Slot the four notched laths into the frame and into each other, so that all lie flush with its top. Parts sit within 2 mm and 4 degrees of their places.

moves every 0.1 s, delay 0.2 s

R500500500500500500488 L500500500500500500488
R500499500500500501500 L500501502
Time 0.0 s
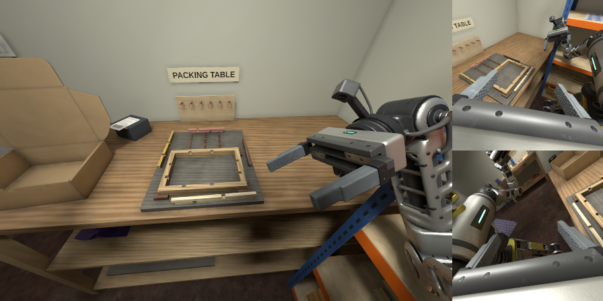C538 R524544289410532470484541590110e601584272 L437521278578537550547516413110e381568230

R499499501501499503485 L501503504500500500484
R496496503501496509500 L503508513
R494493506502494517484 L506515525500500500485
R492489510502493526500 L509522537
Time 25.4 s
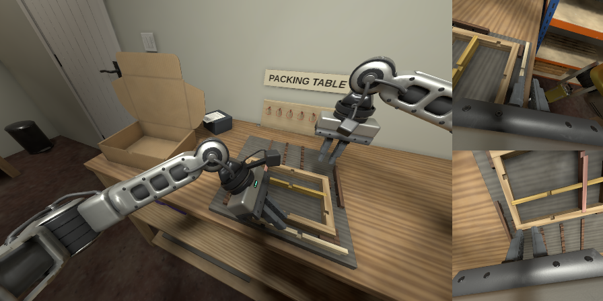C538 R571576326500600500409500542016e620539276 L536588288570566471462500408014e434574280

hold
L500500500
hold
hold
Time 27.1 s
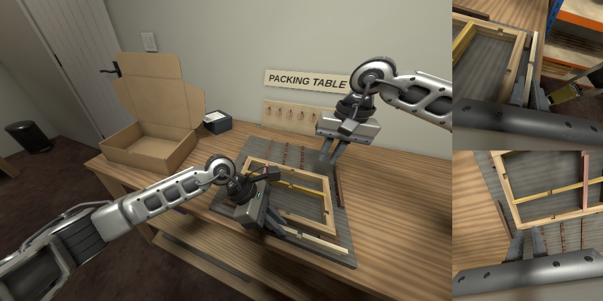C538 R571576326500600500409500542016e620539276 L536600290570565471462500407014e433579277

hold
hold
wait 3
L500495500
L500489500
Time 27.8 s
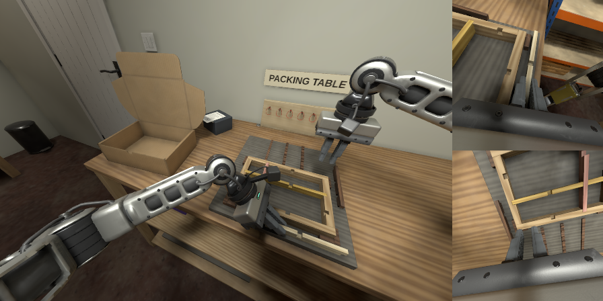C538 R571576326500600500409500542016e620539276 L536600290570565471461500408009e433579277

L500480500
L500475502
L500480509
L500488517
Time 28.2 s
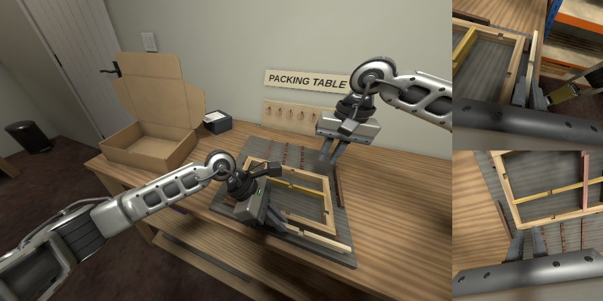C538 R571576326500600500409500542016e620539276 L536594290570565471461500408009e434576279

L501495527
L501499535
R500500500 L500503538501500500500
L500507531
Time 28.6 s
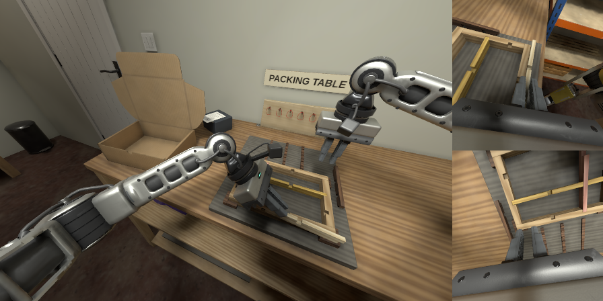C538 R571576326500600500409500542016e620539276 L536589299570565470461500408000e438571282

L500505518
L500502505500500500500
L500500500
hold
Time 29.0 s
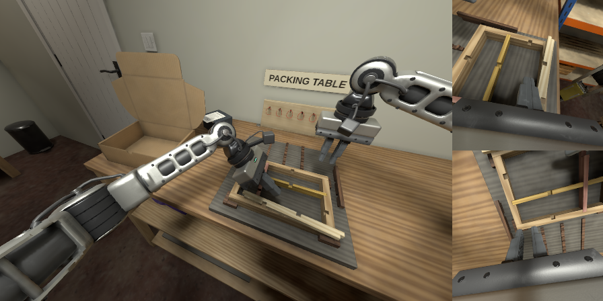C538 R571576326500600500409500542016e620539276 L536591310569565470460500408000e442569283

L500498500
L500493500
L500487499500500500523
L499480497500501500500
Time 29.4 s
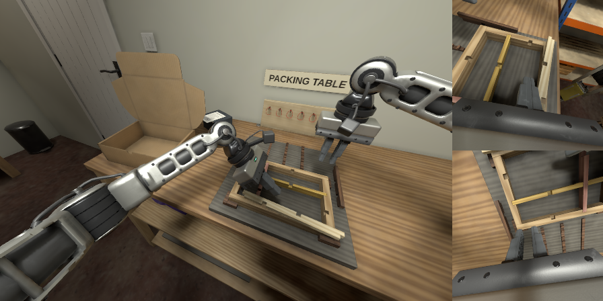C538 R571576326500600500409500542016e620539276 L536590310569565470460500408000e442569284

L498479493500503500525
L495488484501505501500
L494497480501506501500
L495501483500505501500
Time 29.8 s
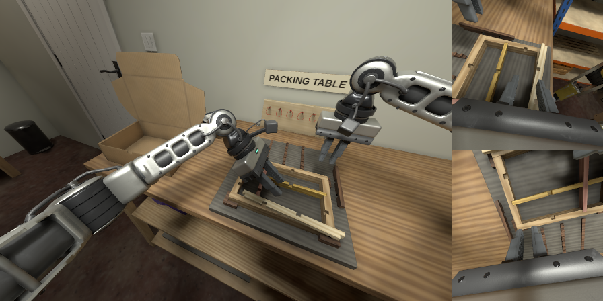C538 R571576326500600500409500542016e620539276 L535582306568566468457500410034e440566285

L497502490500503501500
L499502496
L500501499500501500500
L500500500
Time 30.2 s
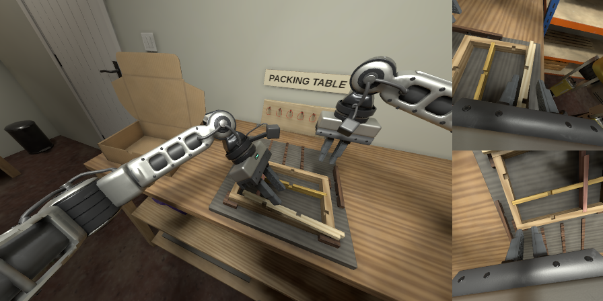C538 R571576326500600500409500542016e620539276 L534583301565567465452500412034e439566284

hold
L501500500
L502502499499500501500
L503505499498500501500
L503507499498500501500
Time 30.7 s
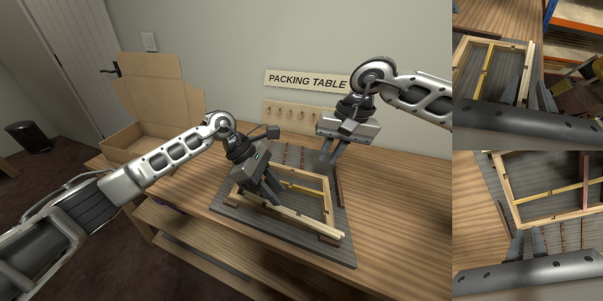C538 R571576326500600500409500542016e620539276 L534583301565567464452500412034e439566284

L503511500
L502514500499500500500
L500516499
L499515499
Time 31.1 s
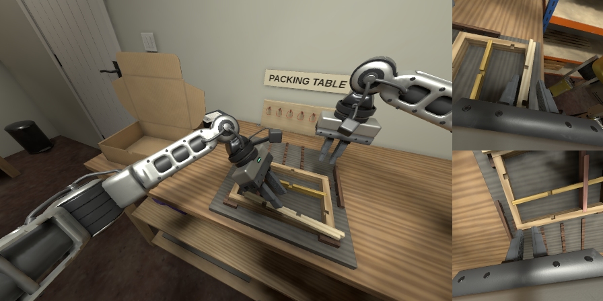C538 R571576326500600500409500542016e620539276 L535587301564567463452497412034e441568284

L499513500
L500510500
L500507500
hold
